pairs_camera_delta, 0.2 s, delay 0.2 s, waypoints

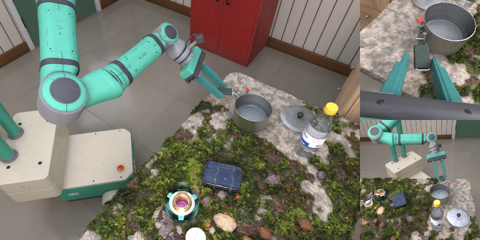R 145 -108 990, 72 57 39, -26 75 -61, 43. Camera 1558, 0 -63 -77

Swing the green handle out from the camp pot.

position x=+17 y=-22 z=+18 rotation rx=-0.1 ry=+11.4 rz=+14.0 grip=-3
